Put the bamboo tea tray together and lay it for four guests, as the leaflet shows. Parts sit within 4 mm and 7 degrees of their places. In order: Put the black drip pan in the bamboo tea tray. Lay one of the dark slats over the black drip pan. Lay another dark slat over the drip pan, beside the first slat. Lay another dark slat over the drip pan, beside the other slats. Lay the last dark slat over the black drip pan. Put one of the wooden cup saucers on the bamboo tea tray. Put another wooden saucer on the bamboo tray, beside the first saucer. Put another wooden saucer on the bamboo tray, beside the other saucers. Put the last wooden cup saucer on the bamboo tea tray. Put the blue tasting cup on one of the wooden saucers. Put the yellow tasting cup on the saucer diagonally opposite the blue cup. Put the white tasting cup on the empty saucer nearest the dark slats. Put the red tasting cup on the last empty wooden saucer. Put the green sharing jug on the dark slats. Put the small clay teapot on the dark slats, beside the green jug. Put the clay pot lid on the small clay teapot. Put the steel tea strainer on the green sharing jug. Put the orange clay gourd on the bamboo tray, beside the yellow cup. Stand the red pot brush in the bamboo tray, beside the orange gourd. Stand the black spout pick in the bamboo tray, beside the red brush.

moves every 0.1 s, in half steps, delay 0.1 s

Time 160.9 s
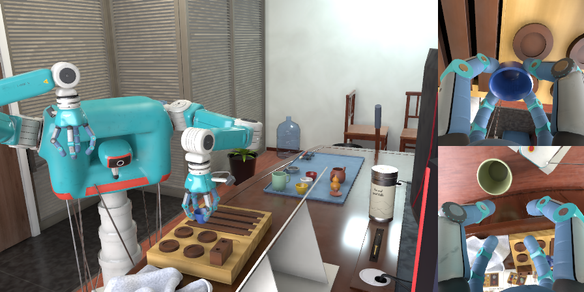C515 R399569508500600500598500521051t500468623i532500623m500532623r468500623e336534476 L482616494499600501548501412040t500527623i526500622m500474623r474500623e518573554

L421500427i482501493m501519492r518501493
L429502437498498500500i482501493m501519492r518501493
L443502450i482501493m502519492r518501493
L465506471i482501493m502519492r518501493
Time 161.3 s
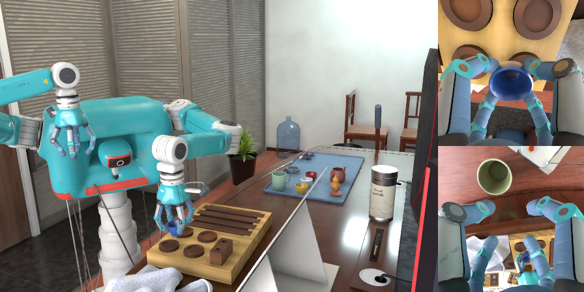C515 R399569507500600500598500521051t500468623i532500623m500532623r468500623e336534476 L467617479499600500549501413040t500527623i526500622m500474623r474500623e501571542

L484508489i482501493m502519492r518501493
L496506499i482501493m502519492r518501493
Li482501493m502519492r518501493
Li482501493m502519492r518501493
